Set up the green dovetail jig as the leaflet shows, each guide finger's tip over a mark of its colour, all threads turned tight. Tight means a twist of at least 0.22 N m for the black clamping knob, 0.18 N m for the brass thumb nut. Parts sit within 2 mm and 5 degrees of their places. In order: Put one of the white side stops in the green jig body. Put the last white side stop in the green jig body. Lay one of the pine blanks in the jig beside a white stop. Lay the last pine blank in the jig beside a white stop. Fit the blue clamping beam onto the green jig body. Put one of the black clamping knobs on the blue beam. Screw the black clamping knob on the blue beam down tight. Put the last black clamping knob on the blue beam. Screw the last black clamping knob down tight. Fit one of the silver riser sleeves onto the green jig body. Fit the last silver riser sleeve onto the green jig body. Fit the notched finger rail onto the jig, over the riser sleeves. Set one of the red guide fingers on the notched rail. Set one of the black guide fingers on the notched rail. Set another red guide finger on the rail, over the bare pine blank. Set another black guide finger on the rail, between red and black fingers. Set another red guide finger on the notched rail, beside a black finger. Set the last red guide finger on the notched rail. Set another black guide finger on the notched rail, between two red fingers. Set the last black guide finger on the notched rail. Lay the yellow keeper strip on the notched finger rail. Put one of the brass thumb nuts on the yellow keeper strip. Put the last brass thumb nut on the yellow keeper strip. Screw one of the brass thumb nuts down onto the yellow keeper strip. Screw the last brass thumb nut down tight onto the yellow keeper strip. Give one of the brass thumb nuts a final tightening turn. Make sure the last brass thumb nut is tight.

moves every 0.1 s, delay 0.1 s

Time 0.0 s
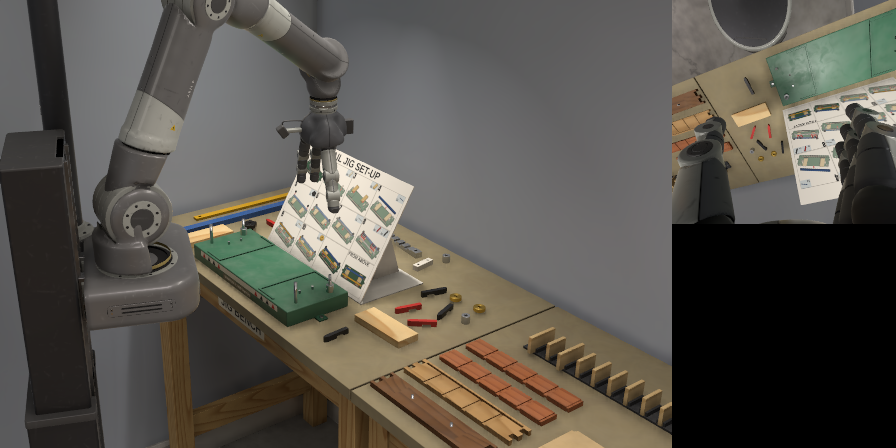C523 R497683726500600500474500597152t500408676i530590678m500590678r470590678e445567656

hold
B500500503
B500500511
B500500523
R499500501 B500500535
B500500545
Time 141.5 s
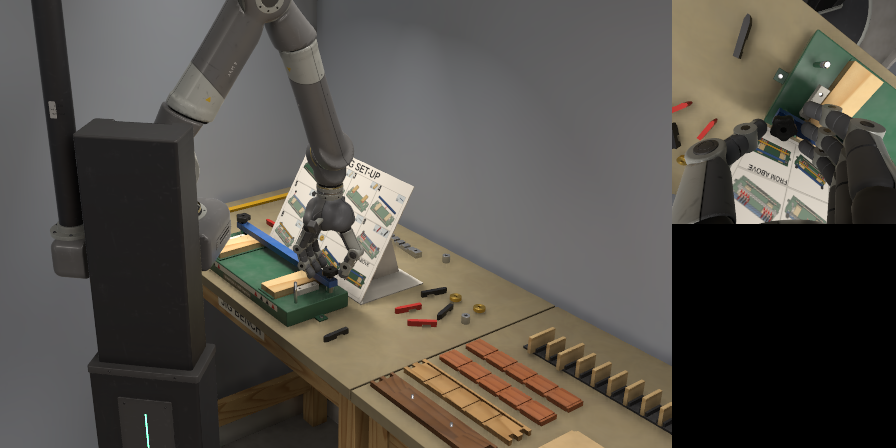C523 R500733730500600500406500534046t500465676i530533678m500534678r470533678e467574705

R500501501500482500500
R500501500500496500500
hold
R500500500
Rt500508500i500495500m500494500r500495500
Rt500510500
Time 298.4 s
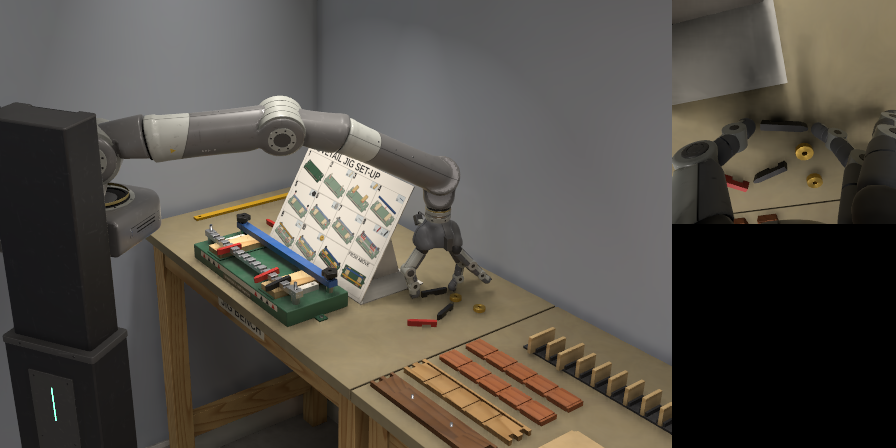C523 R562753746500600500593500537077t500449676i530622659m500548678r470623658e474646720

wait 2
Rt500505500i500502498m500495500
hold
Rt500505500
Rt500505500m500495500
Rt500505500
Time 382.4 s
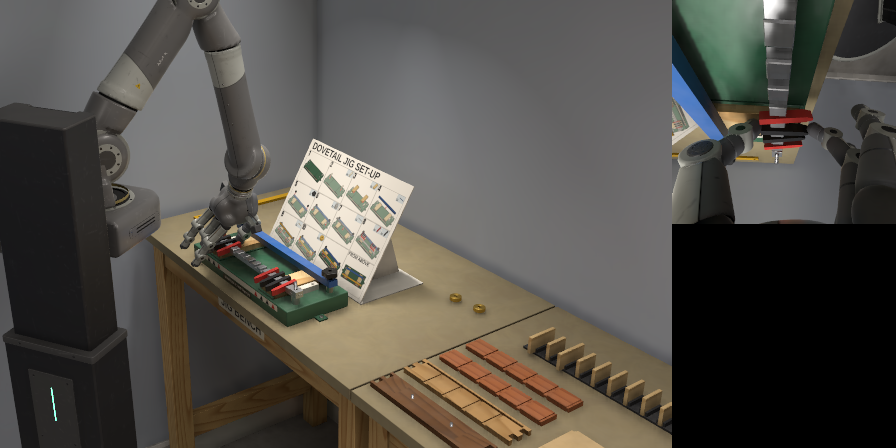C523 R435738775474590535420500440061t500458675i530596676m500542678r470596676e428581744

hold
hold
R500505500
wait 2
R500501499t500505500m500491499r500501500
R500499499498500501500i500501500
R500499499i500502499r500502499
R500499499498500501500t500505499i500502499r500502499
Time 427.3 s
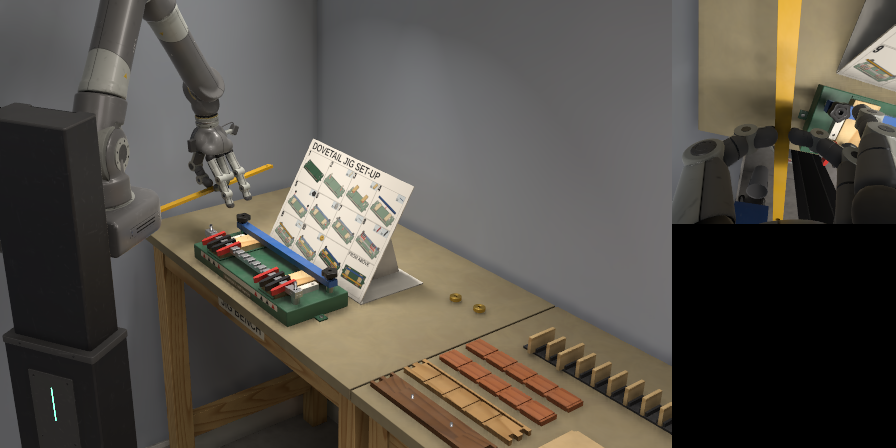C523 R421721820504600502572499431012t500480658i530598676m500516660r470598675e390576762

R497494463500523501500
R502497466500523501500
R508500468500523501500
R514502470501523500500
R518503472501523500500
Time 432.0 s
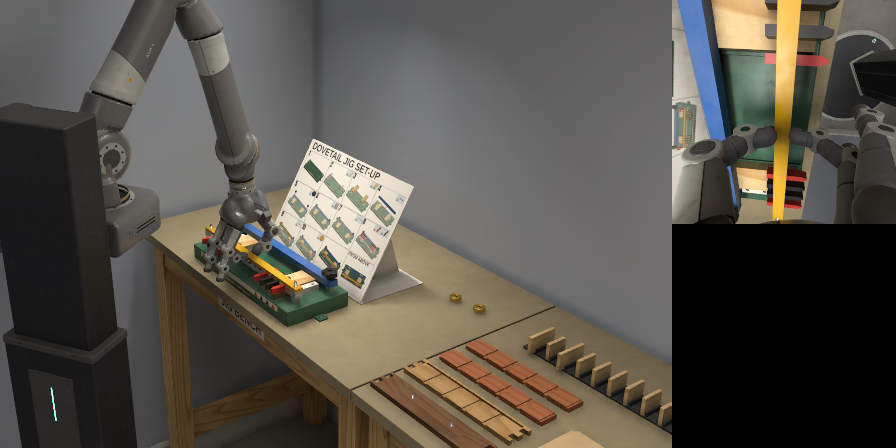C523 R452739755506600504420507441014t500479657i530598676m500516660r470598675e417576747

Rt500492500i500508496m500509500r500508496
Rt500492501i500515491r500516491
Rt500497501i500519487m500505500r500515490
Ri500517488m500501500r500510493
Rt500502500i500512490r500506495
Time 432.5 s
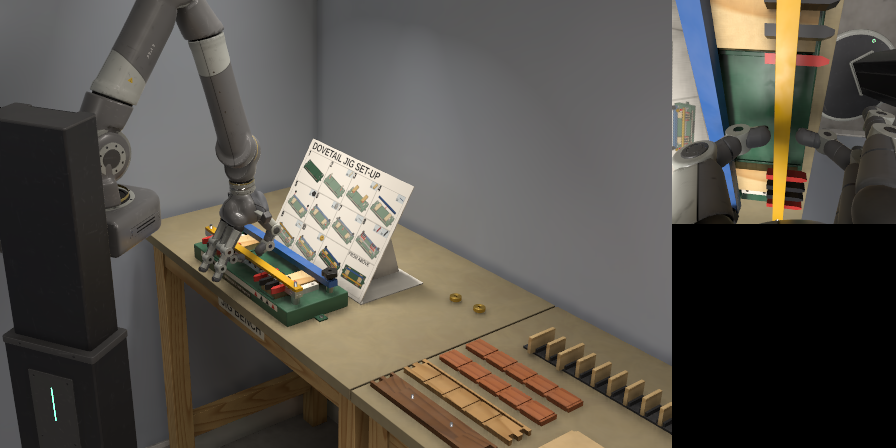C523 R452739755506600504420507441031t500471658i530611668m500525660r470612668e417576747

R500496500i500507494r500506495
R500489500t500501500i500503497r500513489
R499484500r500513489
R499483500
R500487499i500505496r500505496
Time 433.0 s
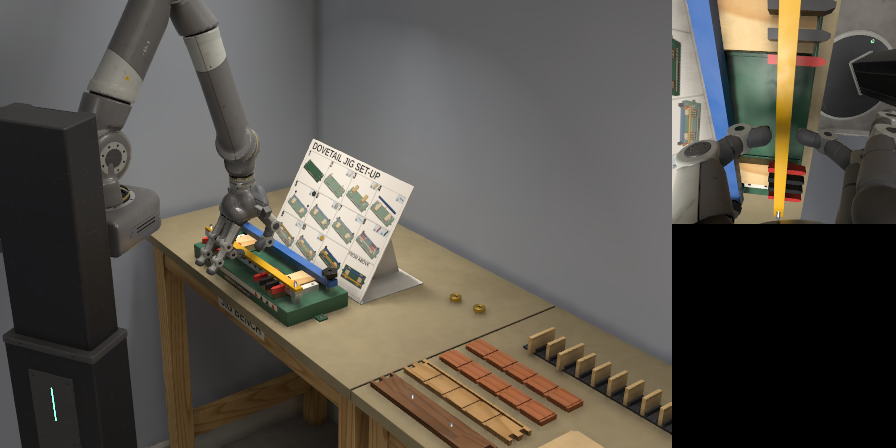C523 R452735755506600504420507441029t500473658i530620661m500525660r470619662e412574747

Rr500505496
Rr500503497
Ri500501499r500501499
Rr500501499
B500500497
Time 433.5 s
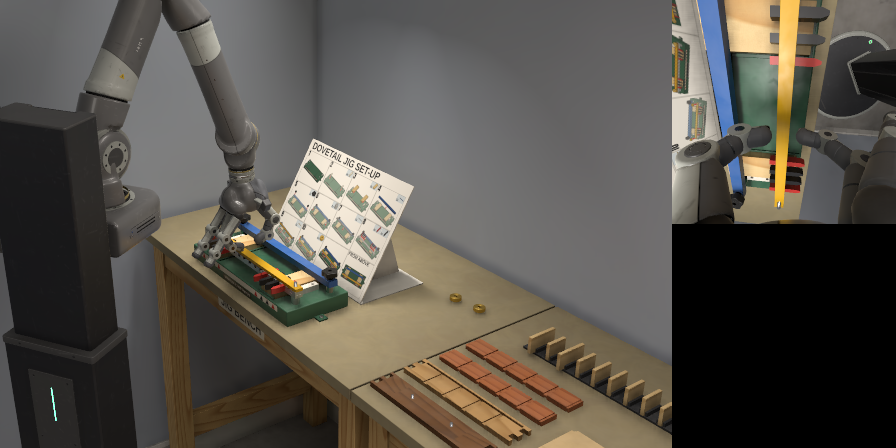C523 R452732754506600504420507441029t500473658i530625657m500525660r470623658e408572746

B502500490
B504500478
B505500467
R501500500 B506500457
B508500448
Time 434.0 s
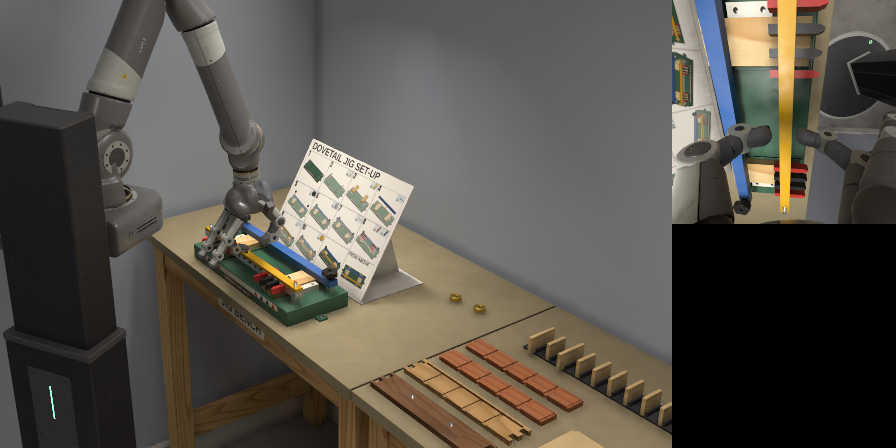C523 R456732751506600504416507446029t500473658i530625657m500525660r470623659e412572745

B510499439
B510499433
B511499430
B512499427
R500500499 B512499424
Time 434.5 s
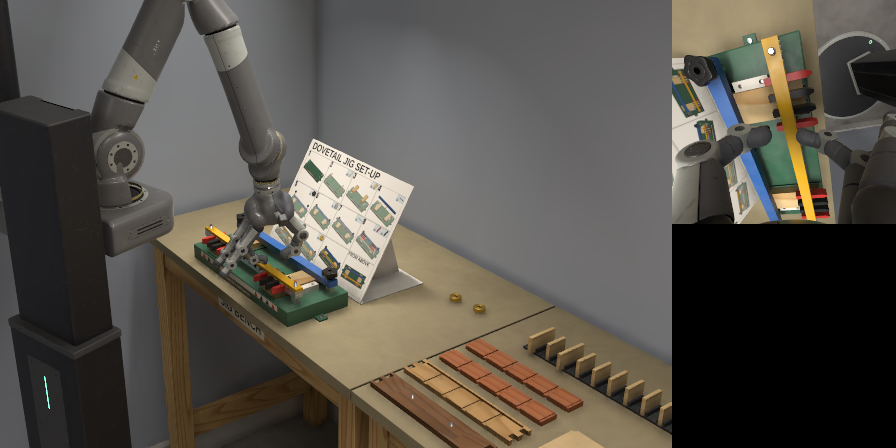C523 R469732734507600502406507467029t500473658i530625657m500525660r470623659e425572739

B512499424
B511499426
B511499430
B510499436
B509499442
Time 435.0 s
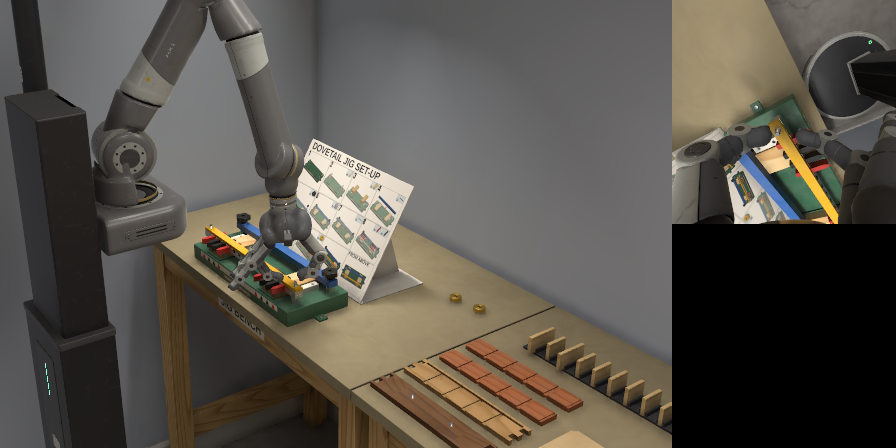C523 R479732710507600500400507496029t500473658i530625657m500525660r470623659e438572728

B508499450
B506499459
R500500501 B505500469
B503500480
R500500501 B501500491
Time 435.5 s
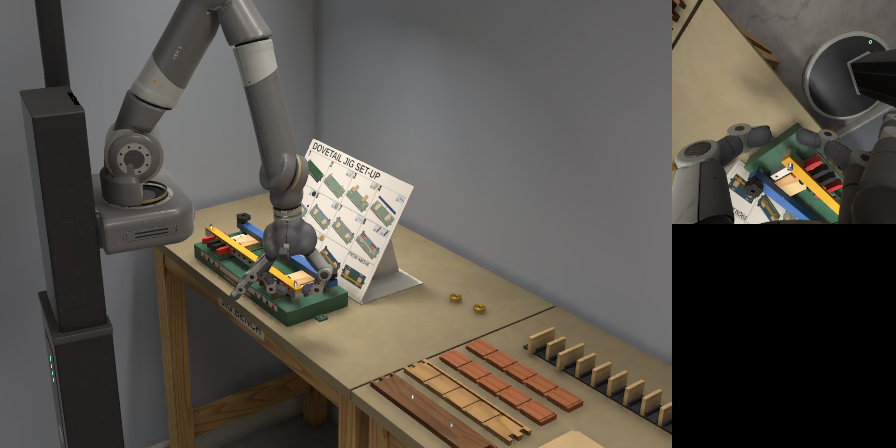C523 R482732694507600499401507514029t500473658i530625657m500525660r470623659e445572719

hold
hold
hold
R512500503500497501500t500498500m500502500
R524500506500495501500t500496500m500504500
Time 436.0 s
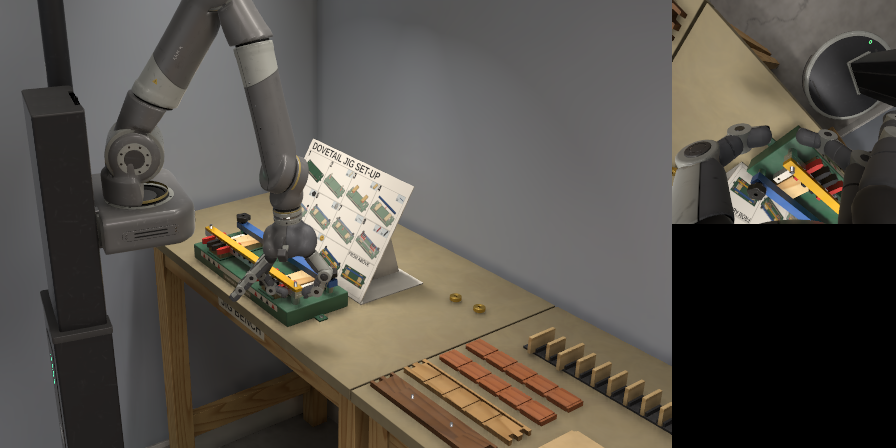C523 R482732693507600499401507515029t500473658i530625657m500525660r470623659e445572718

R536504509499493501500t500496500
R543507510499491502500
R547508511500489502500
R549508512500489502500
R549509514500489502500
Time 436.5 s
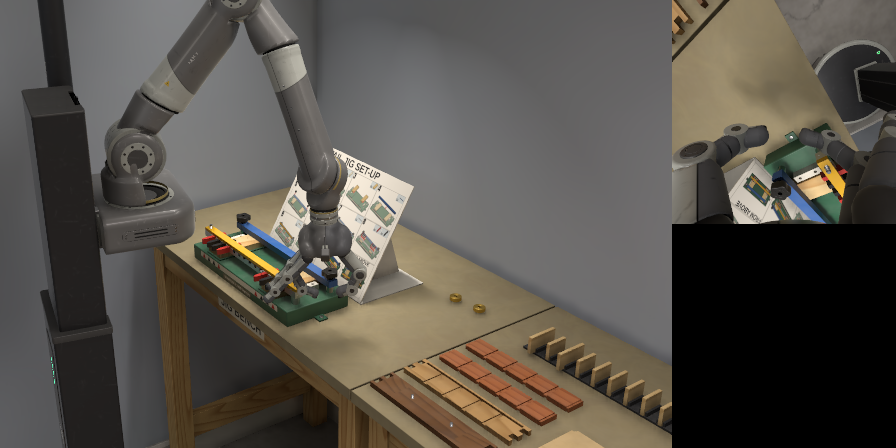C523 R502734698504600499400504500037t500469658i530625657m500529660r470623659e457581727

R548509517500489501500e524523508
R547509518500489501500e522523507
R546509519500489501500e521525509
R546509522500489501500e520527509
R545509523500489501500
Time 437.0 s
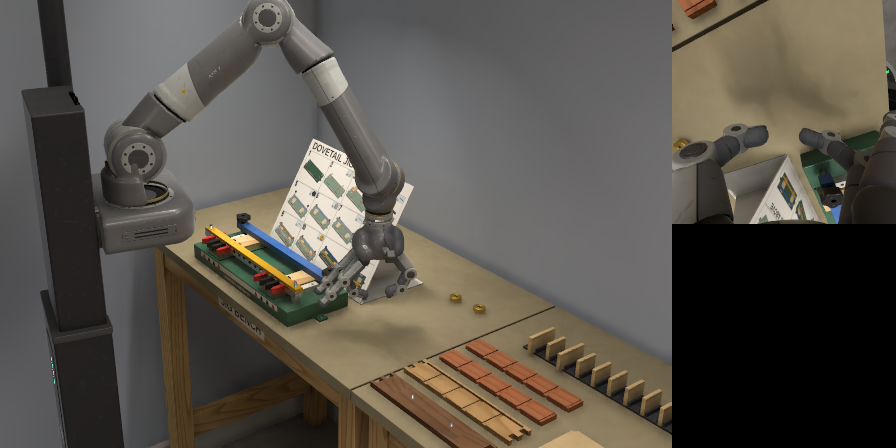C523 R529739708499600499402499478037t500469658i530625657m500529660r470623659e470595733

R544509524501491501500
R543509526501494500500
R542509528500496500500
R540509529
R538509529
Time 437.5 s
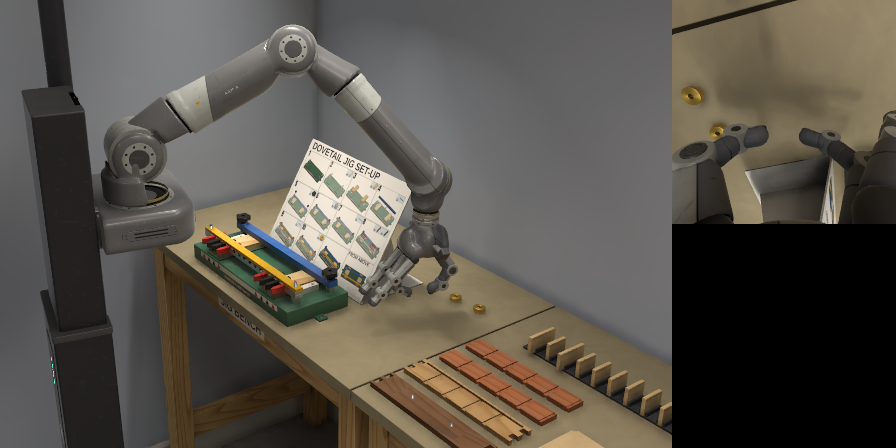C523 R553744722496600498407496464037t500469658i530625657m500529660r470623659e481613739

R536508528
R531508524
R525509519
R517510512
R510510507
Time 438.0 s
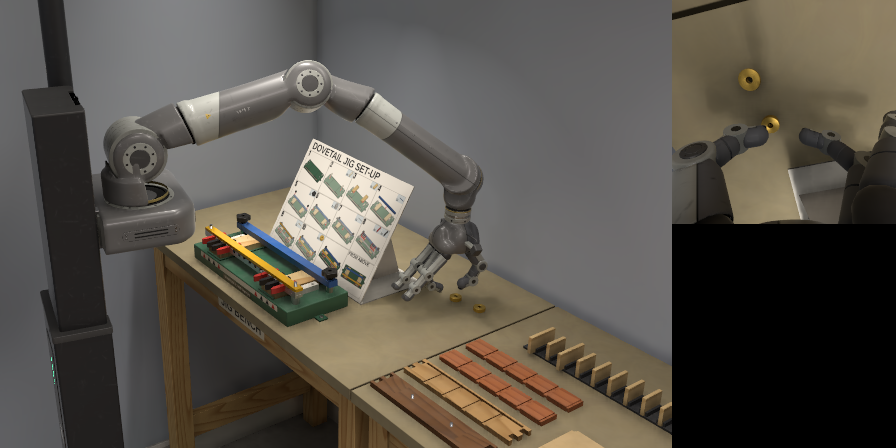C523 R571749737496600498407496464037t500469658i530625657m500529660r470623659e488632743

R505506503
hold
hold
hold
R500506499
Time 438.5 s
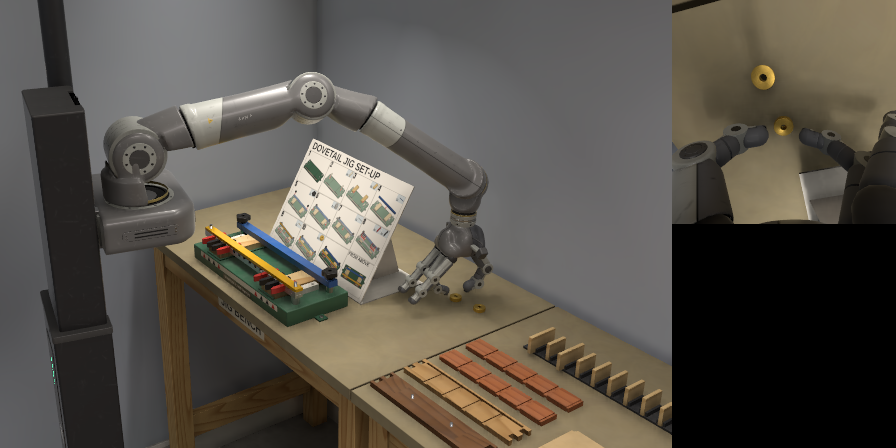C523 R574752739497600498407496464037t500469658i530625657m500529660r470623659e489637742

R500512499501499499500
R500513500
R499509500500500500500
R499507501
R500505501
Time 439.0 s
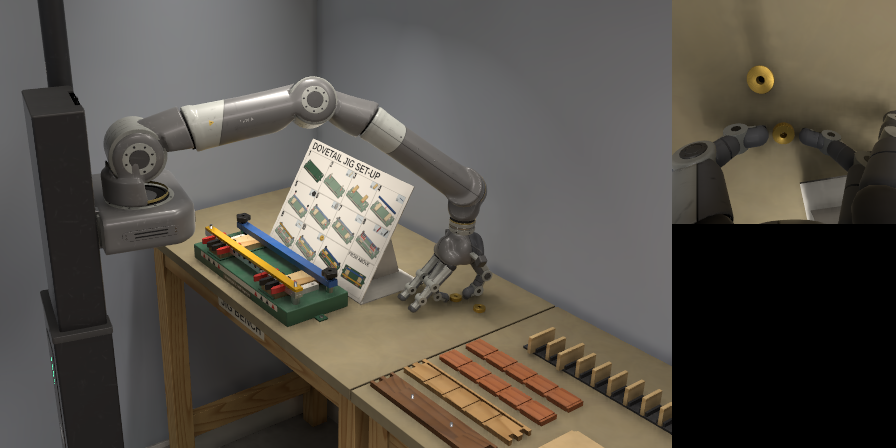C523 R574757738497600499407497463037t500469658i530625657m500529660r470623659e490640742

R500503500
hold
Rt500499501m500501500
Rt500498501
Rt500505501m500496500
Rm500495500
R499503500m500495500
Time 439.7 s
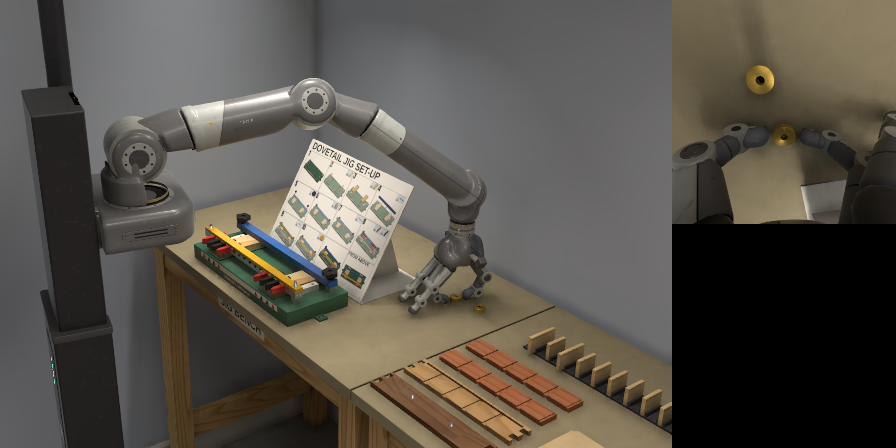C523 R574758739498600499407498463036t500470657i530625657m500529660r470623659e490640742

Rm500495500
Rt500502500m500495500
Rm500495500
Rt500500499i500499500m500496498r500501499
Rt500506497i500496504m500487494r500498501
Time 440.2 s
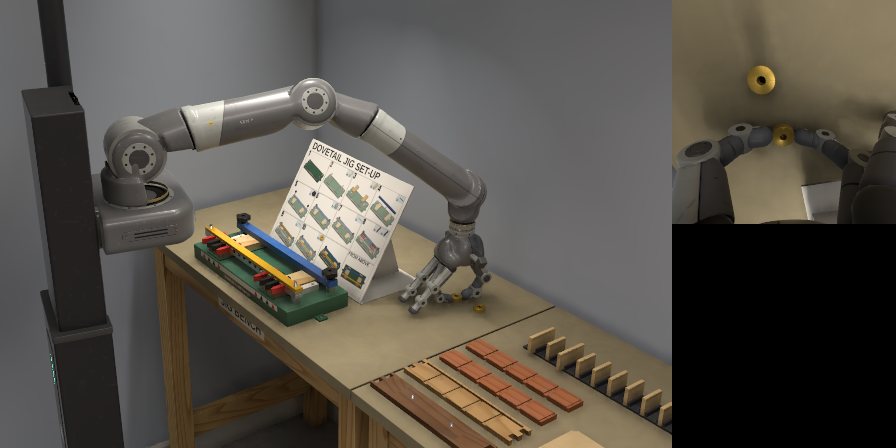C523 R575758739498600499407498463025t500474657i530624657m500522660r470623659e490640742

Rt500512494i500493506m500479488r500495504
Rt500514494i500492506m500478487r500493506
R499501500t500516494i500492506m500477488r500493505
R500499500i500492506m500477488r500493505
R500496500i500492505r500493505
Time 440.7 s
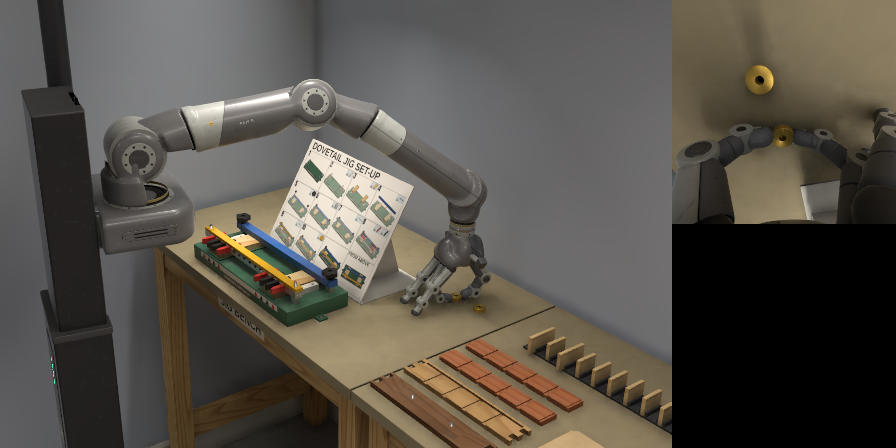C523 R574758738497600499407497463021t500475656i530616664m500520659r470616665e490641742

R500493500i500492505m500476486r500492505
R500491500t500513494i500492505m500478488r500492505
R500490500t500509496i500492505m500483491r500492505
R500489500t500506498i500492505m500488495r500492505
R500492500t500505498i500491504r500494503
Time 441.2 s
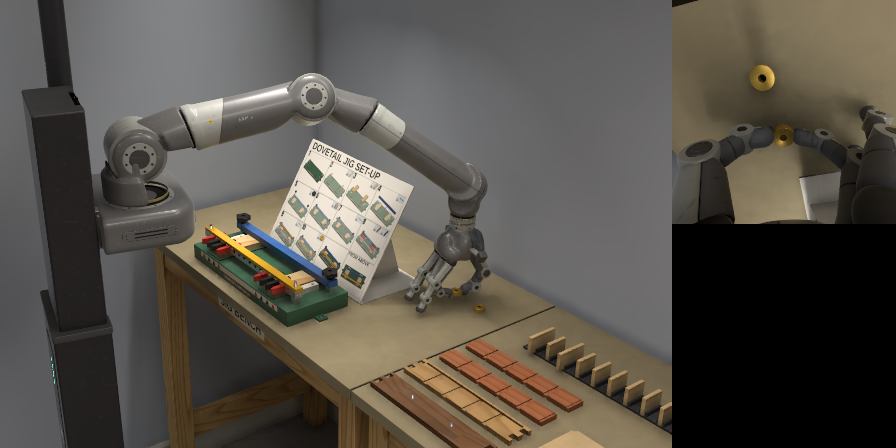C523 R574754739497600499407497463021t500476657i530603672m500520660r470604672e489638742

R500495499i500493503r500498501
Rt500506497i500495502m500488494r500499500
R500499500r500498500
hold
Rr500497501
R498499498r500497501
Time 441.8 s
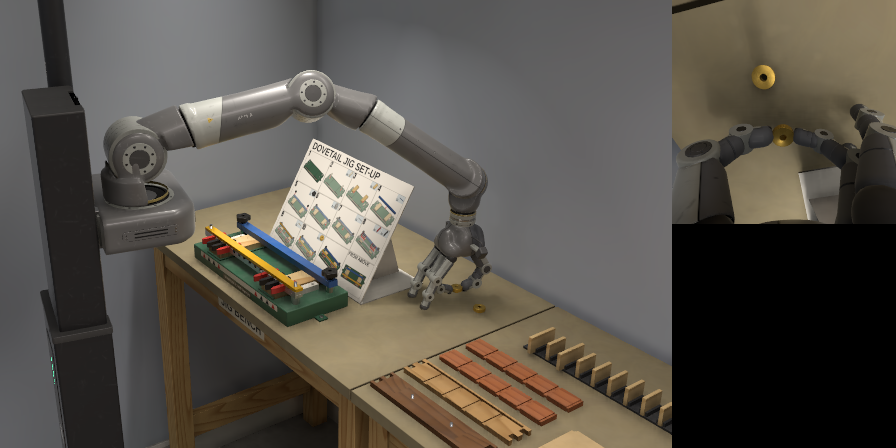C523 R574752739497600499407497463022t500475657i530595676m500520660r470597675e489636742

R491495492500498500500
R483491485500495500500
R474489476500492500500e491464491
R467489470500491500500t500507497m500487493
R463488466500490501500t500509496m500485492
